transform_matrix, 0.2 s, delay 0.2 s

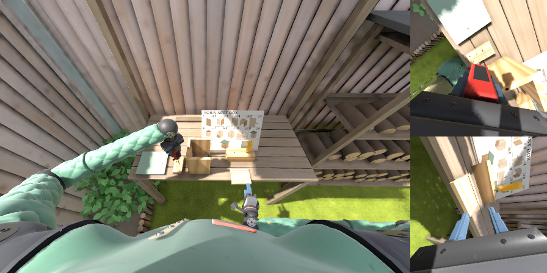R 376 -241 843, 91 -15 -37, 37 -7 93, 45. L 538 168 976, 1 1 -100, 70 -71 0, 42. Base. Head 0 52. Camera 133 -1 1644, 61 0 -79, 0 -100 0
right matrix: 0.166 0.369 0.915 0.376 0.986 -0.068 -0.151 -0.241 0.006 0.927 -0.375 0.843; gripper: 0.045
left matrix: 0.712 0.702 0.014 0.538 0.702 -0.712 0.013 0.168 0.019 0.001 -1.000 0.976; gripper: 0.042
base: 0.000 0.000 0.000
head: 0.000 0.905

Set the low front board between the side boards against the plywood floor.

right matrix: 0.168 0.369 0.914 0.381 0.986 -0.067 -0.154 -0.241 0.005 0.927 -0.375 0.836
left matrix: 0.712 0.702 0.014 0.539 0.702 -0.712 0.013 0.168 0.019 0.001 -1.000 0.977; gripper: 0.032
